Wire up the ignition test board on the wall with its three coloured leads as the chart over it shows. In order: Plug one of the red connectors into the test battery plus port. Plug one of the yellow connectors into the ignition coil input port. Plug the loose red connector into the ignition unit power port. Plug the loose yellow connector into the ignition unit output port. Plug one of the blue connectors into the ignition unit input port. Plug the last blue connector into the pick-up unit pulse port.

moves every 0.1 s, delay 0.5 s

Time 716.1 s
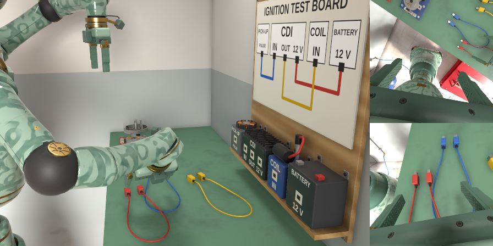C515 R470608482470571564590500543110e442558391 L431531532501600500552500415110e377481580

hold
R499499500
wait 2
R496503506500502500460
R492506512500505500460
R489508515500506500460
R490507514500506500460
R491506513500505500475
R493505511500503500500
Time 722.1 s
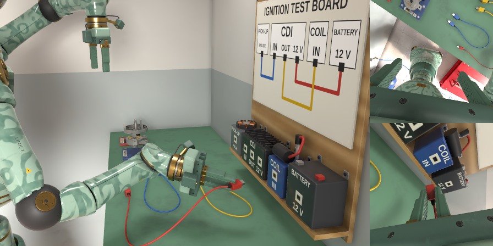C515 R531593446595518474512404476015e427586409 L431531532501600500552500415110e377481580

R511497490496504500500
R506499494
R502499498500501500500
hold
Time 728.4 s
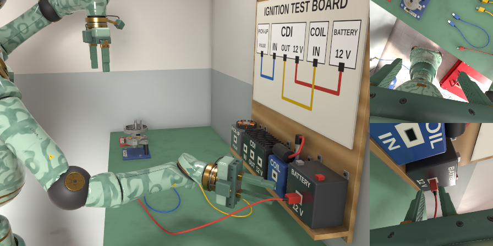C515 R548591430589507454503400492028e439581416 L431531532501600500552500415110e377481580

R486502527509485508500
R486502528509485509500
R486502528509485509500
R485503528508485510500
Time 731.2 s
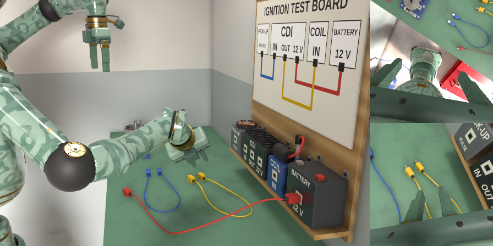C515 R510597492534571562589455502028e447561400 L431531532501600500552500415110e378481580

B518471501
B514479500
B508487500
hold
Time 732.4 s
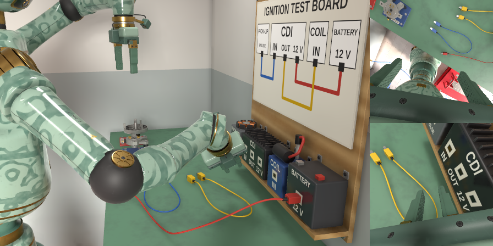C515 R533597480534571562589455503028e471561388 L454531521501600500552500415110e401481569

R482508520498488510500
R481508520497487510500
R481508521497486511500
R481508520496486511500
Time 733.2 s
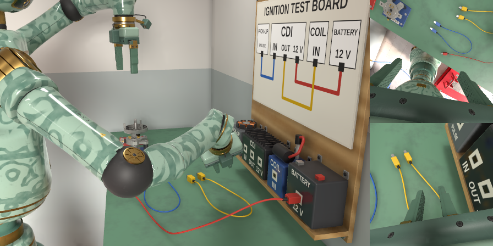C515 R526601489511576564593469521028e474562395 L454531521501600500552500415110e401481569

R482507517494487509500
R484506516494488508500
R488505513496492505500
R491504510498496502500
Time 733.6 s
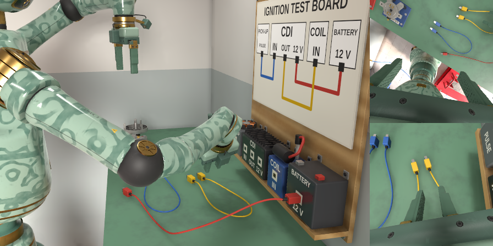C515 R518604497487580559590484541028e478563407 L454531521501600500552500415110e401481569

hold
R498500501
hold
hold
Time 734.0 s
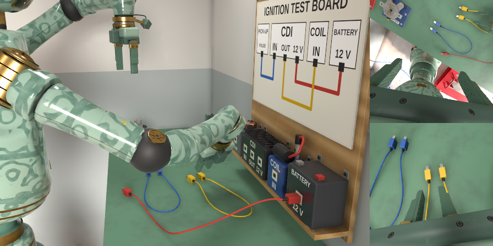C515 R511607504468582548582499557028e481561421 L455531521501600500552500415110e401481569

R495507505500503500500
R490514510500505500500
R488519513500507500500
R489520514500507500500
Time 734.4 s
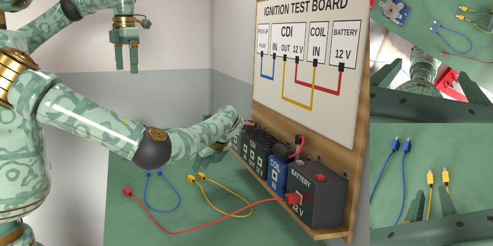C515 R509608506466582547581500559028e481561424 L454531521501600500552500415110e401481569

R490520512500505500500
R493517510
R496513507500501500500
R497510505
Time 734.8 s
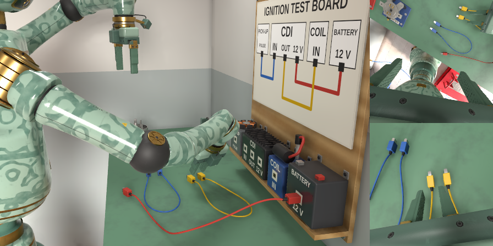C515 R507612508469582548584500555028e480563424 L455531521501600500552500415110e401481569

R498505502
hold
hold
R500500500500500500472
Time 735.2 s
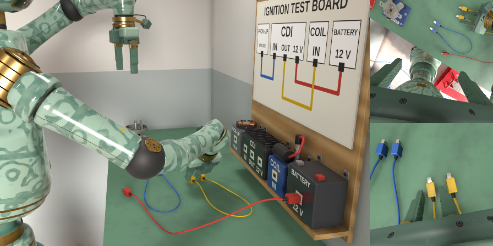C515 R503620513471582550587500550028e477568426 L454531521501600500552500415110e401481569

hold
R499499500
hold
hold
hold
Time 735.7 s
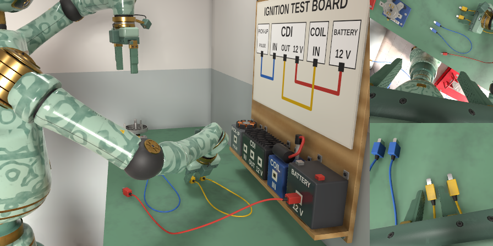C515 R503622514471582550587500549028e476569428 L454531521501600500552500415110e401481569

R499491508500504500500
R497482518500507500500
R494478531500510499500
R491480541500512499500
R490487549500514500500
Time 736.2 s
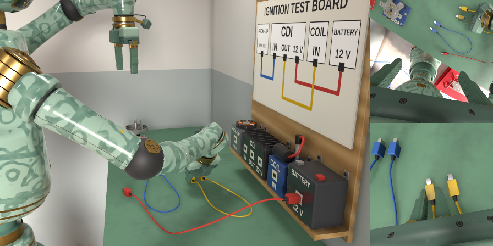C515 R503622514471582550587500549015e476569428 L454531521501600500552500415110e401481569

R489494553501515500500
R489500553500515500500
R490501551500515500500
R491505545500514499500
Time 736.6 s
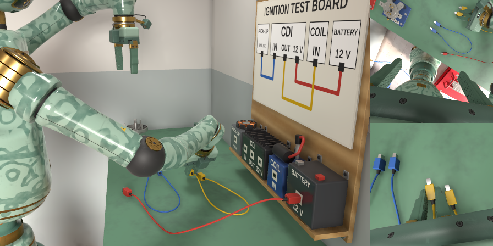C515 R502616521476582552591500542016e477567430 L455531521501600500552500415110e401481569

R492510538501512499500
R494515528501510499500
R496517521500508499500
R498514514500506500500
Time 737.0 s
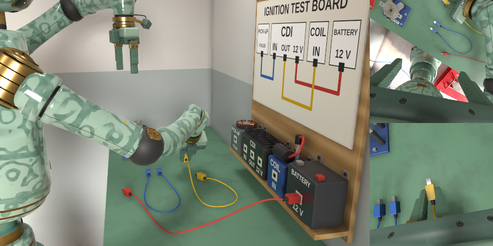C515 R497613542487582556597501522015e475566445 L455531521501600500552500415110e401481569

R498510508500504500513
R499506503
hold
hold
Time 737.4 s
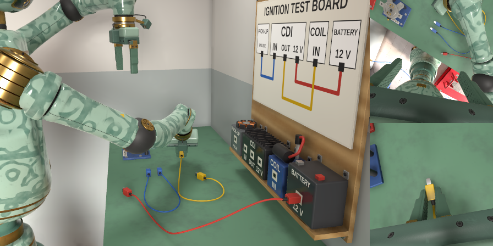C515 R494617559497582557600500505015e469565460 L454531521501600500552500415110e401481569

R500498499
R500489497500499500500
R500477493500497500500
R502467485500492500500
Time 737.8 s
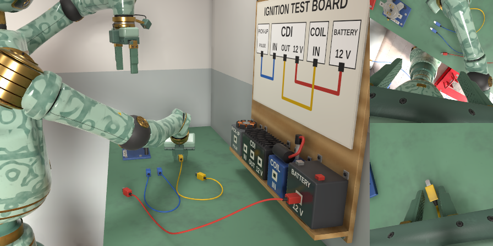C515 R493622563500582557600500499028e465565465 L454531521501600500552500415110e401481569

R506465476500488500500
R514475465500485500500
R519488456500484500500
R522497451500484501500
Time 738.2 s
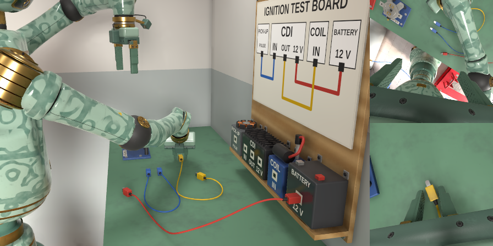C515 R493619562500582557600500500028e466565464 L454531521501600500552500415110e401481569

R523500451500484501500
R523500451500484500500
R522501453500484500500
R520501457500486500500
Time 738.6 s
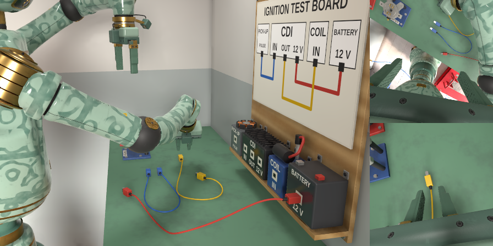C515 R497607551491582556599499517028e473563455 L454531521501600500552499415110e401481569

R518500462500488500500
R515500468500490500500
R513500474500491500500
R509501480499494500500
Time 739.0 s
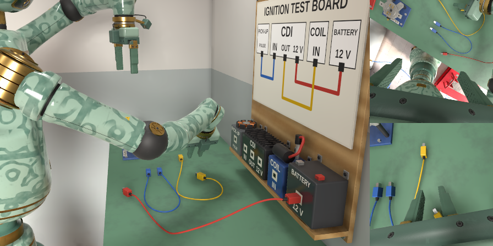C515 R507607531479582553592499538028e478563442 L455531521501600500552500415110e401481569

R506500485499497500500
R503500492
hold
hold
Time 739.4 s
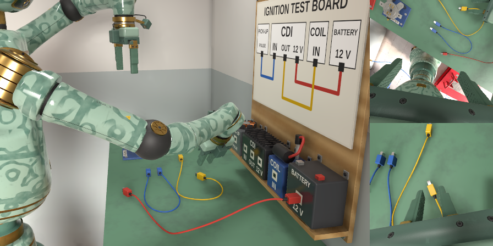C515 R514608516470582549585499553028e480560437 L455531521501600500552500415110e401481569

R500499500
R499500501
R497504505496498497500
R494509510491495493500
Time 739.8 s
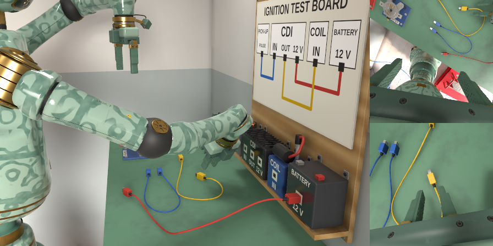C515 R517608511468582547582500557028e481559436 L455531521501600500552500415110e401481569

R492511514488494491500
R492512514487495491500
R493513511488495490500
R494515509489494490500
R495517506492496493500
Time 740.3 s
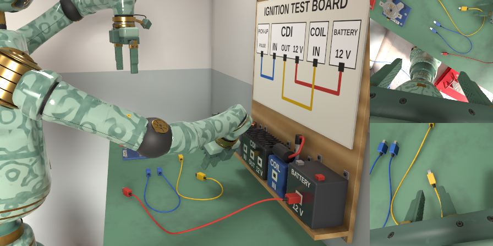C515 R517609511468583545582500558028e481559437 L455531521501600500552500415110e401481569

R496517505495498497500
R497515503
R498510502
R499505500
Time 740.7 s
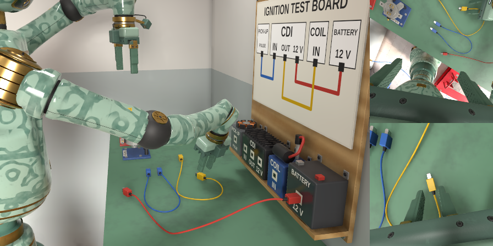C515 R514614517477593527576500564028e480557446 L454531521501600500552500415110e401481569

hold
hold
R500500500500500499472
hold
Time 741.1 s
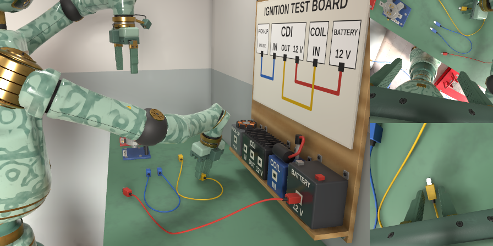C515 R512621519482597519574501568028e477558453 L455531521501600500552500415110e401481569

hold
hold
R498499499
R489497498e504504485
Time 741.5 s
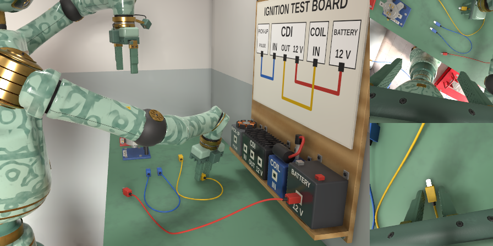C515 R512623519482597519574500568028e477558453 L454531521501600500552500415110e401481569

R477496496e505508474
R467496493
R464497492
R465500493
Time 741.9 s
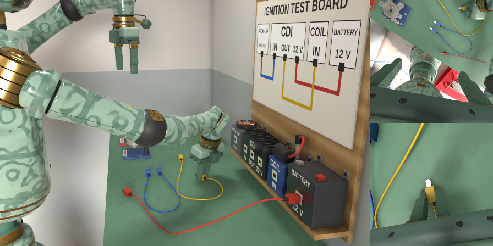C515 R512623519483597519574500568015e477558453 L455531521501600500552500415110e401481569

R470502494
R478502496
R484502497500500501513
R491502498
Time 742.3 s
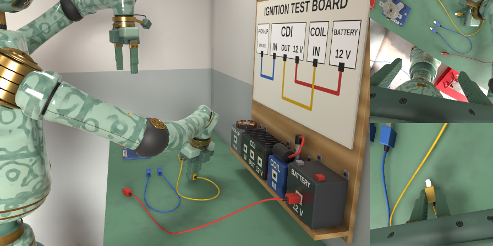C515 R502622517484597519574499567015e478561444 L455531521501600500552500415110e401481569

R496501499
hold
R499499500
R502492498503499503500
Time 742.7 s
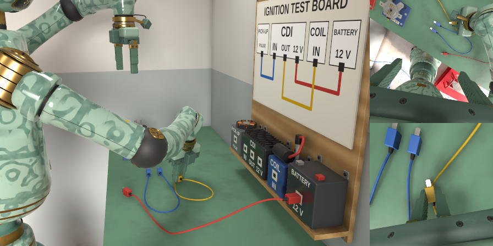C515 R491622515483597519574499567017e478565436 L454531521501600500552500415110e401481569

R504484496506498505500
R507479493509497508500
R509478491511496510500
R511480490511496511500
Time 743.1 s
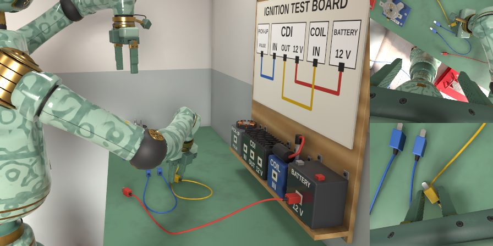C515 R490622515483597519574500567028e478566435 L454531521501600500552500415110e401481569

R510482491511496511500
R508486493509497509500
R506490494506497506500
R503494497503499503500
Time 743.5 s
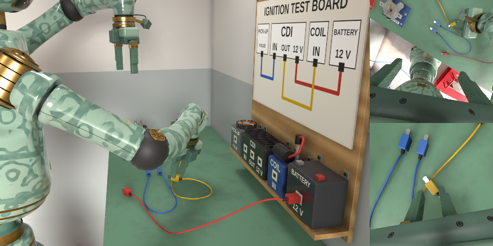C515 R492616513474593527572500570028e479564431 L454531521501600500552500415110e401481569

R501497499
hold
hold
hold
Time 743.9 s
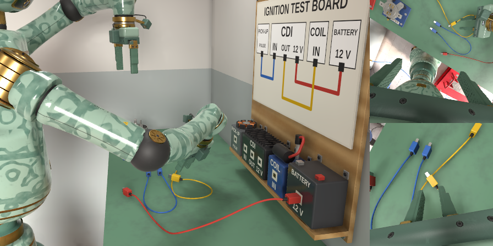C515 R496609509459583538568500573028e480563427 L455531521501600500552500415110e401481569

hold
R500500499
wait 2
R500500500
hold
R499501501500498501504
R498506505502493503500
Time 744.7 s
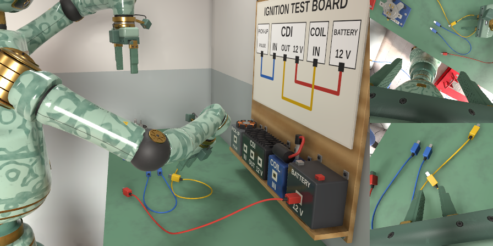C515 R496608509458582539568500574028e480563426 L454531521501600500552500415110e401481569

R496512510504488506500
R494516512505486507500
R491517511506486507500
R489517509504489505500
R488516506502494503500
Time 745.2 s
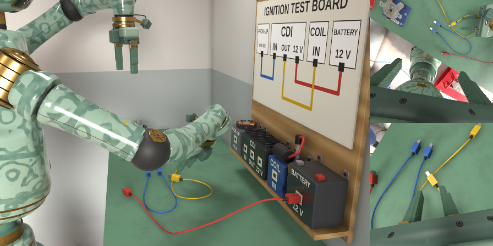C515 R497609509456581538566500575032e480563427 L454531521501600500552500415110e401481569

R490514505501497501500
R493511503
hold
R499501501
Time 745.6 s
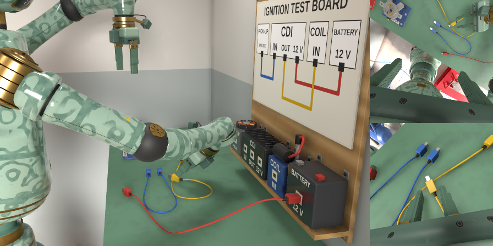C515 R494616513441573534550500587032e478563440 L455531521501600500552500415110e401481569

hold
R499499500500501500468
hold
R500500499500500500500
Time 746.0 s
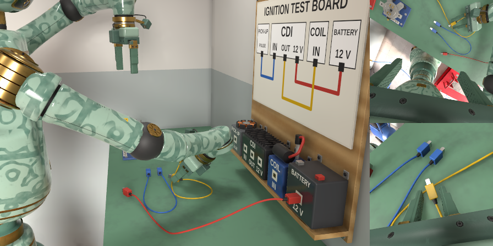C515 R490621515438572532546500589032e476565447 L455531521501600500552500415110e401481569

hold
R500500500
hold
hold
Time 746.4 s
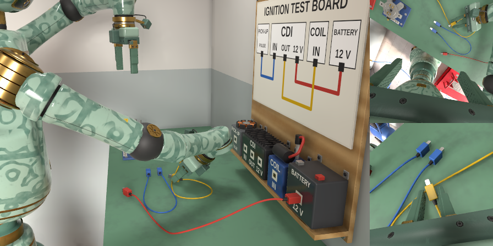C515 R490621515438572533547500588016e475565446 L454531521501600500552500415110e401481569

R500489500
R500479500501502499500
R502477500503507497500
R504481500506513496500
R506484499508516495500
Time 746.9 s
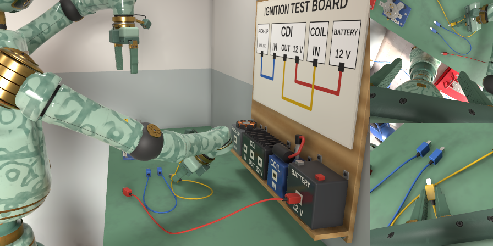C515 R490621515438572532547500588015e475565447 L454531521501600500552500415110e401481569

R508487497508516494500
R509489496507517493500
R509490496507517493500
R510491495507517492500
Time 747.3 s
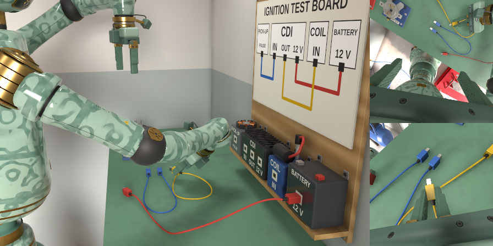C515 R491614516443573538553496585015e477565440 L454531521501600500552500415110e401481569

R511492494506516492500
R512493493505516492500
R512493492505517491500
R512494491504517491500
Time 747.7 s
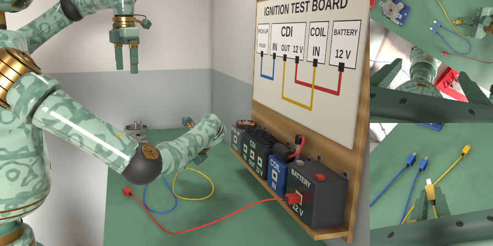C515 R494609515462572558571482569015e476570424 L455531521501600500552500415110e401481569

R512494491504517491500
R513495491503516490500
R513495491503516490500
R513495490502517490500
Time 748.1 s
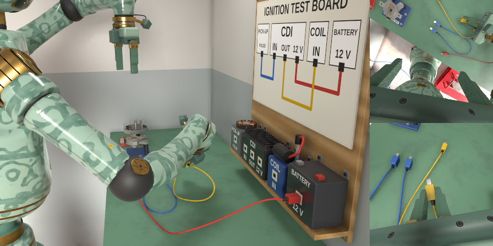C515 R499606512486570570582468548015e472573412 L455531521501600500552500415110e401481569

R513496489501517490500
R513496488501517490500
R513496488500517489500
R513497488499517489500
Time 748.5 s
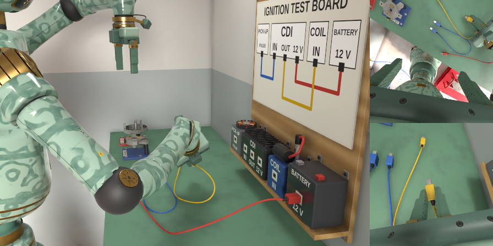C515 R505604508513566574585455526015e468575403 L454531521501600500552500415110e401481569

R513497488499517490500
R513496488499517490500
R512497487498517490500
R512497486497517490500
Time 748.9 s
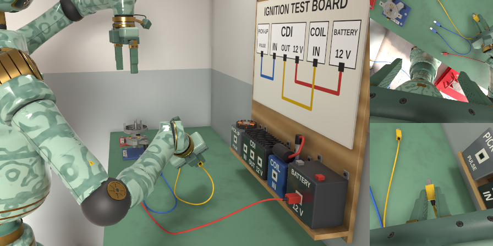C515 R510602504539561569582443504015e462579400 L454531521501600500552500415110e401481569

R511497486496517490500
R511496486495517490500
R511497486495518490500
R511496486495517491500
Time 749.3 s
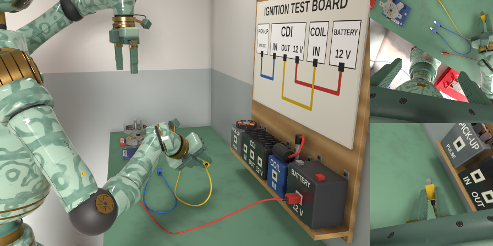C515 R516600499563554556571431486015e455586403 L454531521501600500552500415110e401481569

R510496486494517491500
R510496486493517492500
R510496486493517492500
R509496485493517492500
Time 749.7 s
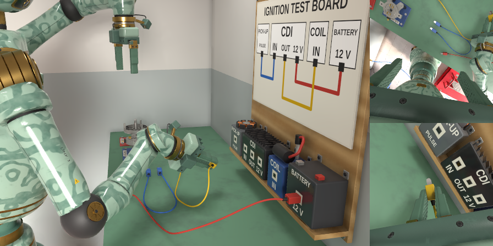C515 R521599493581546536556421475015e448592409 L454531521501600500552500415110e401481569

R509496485492517492500
R508496486492517493500
R508496486491517494500
R508495485491517494500
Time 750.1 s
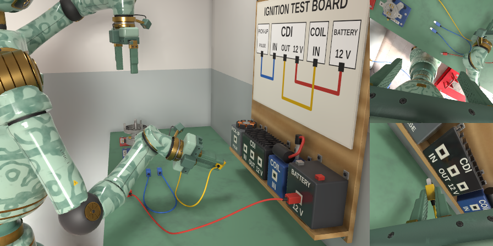C515 R526597487592537512539413470015e443596417 L454531521501600500552500415110e401481569

R508495485491517495500
R507495485491517495500
R507495486491517496500
R506496486490516496500
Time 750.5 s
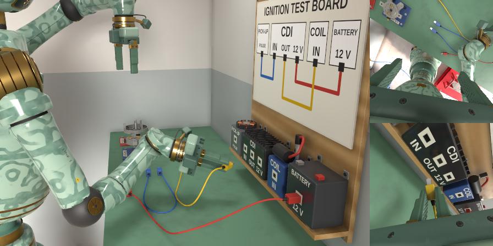C515 R530595481595527485522407472015e442597426 L454531521501600500552500415110e401481569

R506495485490516497500
R506495485490516497500
R507494486491516498500
R507495487493512499500
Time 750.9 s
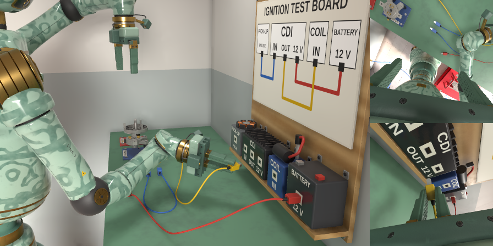C515 R533593475590516460509402481015e443595436 L454531521501600500552500415110e401481569

R507496489496507500500
R504498492
hold
hold
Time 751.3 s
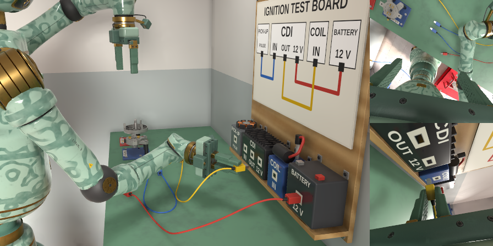C515 R536592468579504438501400495015e447591445 L454531521501600500552500415110e401481569

hold
R503499491
R506499481500501500500
R508499474
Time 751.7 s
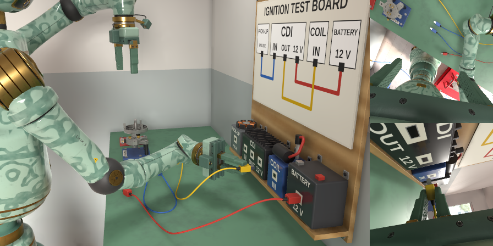C515 R539590465573500431500400500015e450588449 L455531521501600500552500415110e401481569

R508498473500501500500
R507498476e506501481
R507499480500501500500e506499485
R507499488e506498493
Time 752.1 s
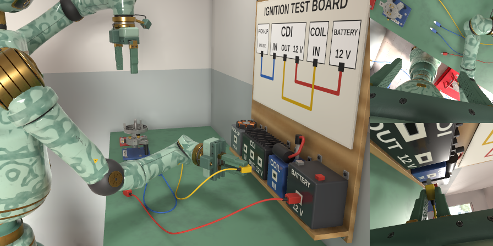C515 R540590462573500431500400500015e450588448 L454531521501600500552500415110e401481569

R507499494500501500500
R505499499
hold
hold
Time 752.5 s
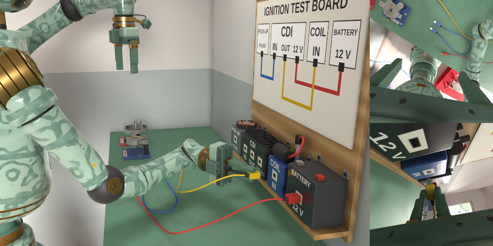C515 R543590452572500430500400500015e452590440 L454531521501600500552500415110e401481569

hold
hold
hold
hold
